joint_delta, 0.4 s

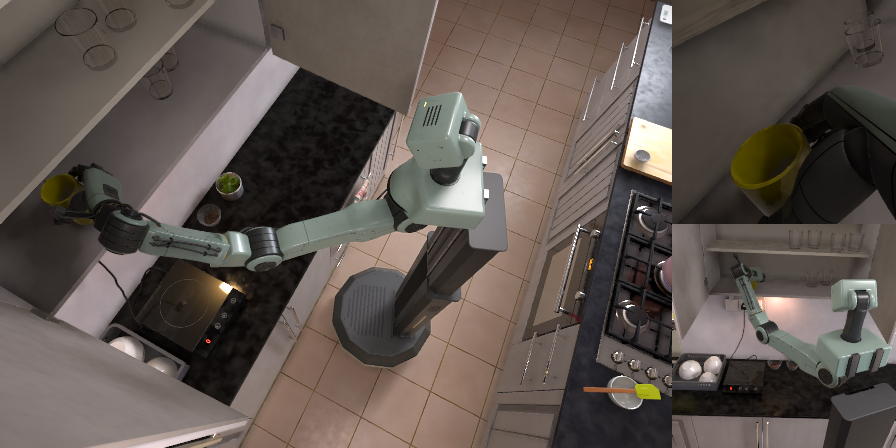R joints -23 82 63 -53 -93 101, 882 142 798, 87 7 -50, 8 -100 0, 100, tips 19 -3 149, 27 116 150, 5 115 151, -16 115 145. Torso joints 830. Camera 224 496 1577, 5 -42 -91, -99 -12 0

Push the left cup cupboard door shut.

R492479559488477469515t500490499i500509499m500511499r500510500
